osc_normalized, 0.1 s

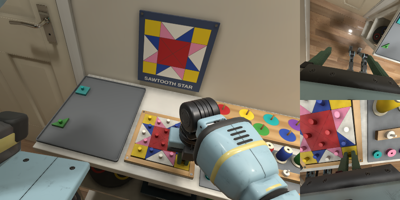R 352 -470 30, 0 0 -100, -1 -100 0, 10. L 421 223 241, 0 0 -100, 0 -100 0, 110. Camera 29 -382 579, 71 6 -70, 14 -99 6

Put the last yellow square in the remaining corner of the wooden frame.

[0.000, 0.000, 0.000, 0.000, 0.000, 0.000, 0.59, 0.000, 0.000, 0.000, 0.000, 0.000, 0.000, -1.00]
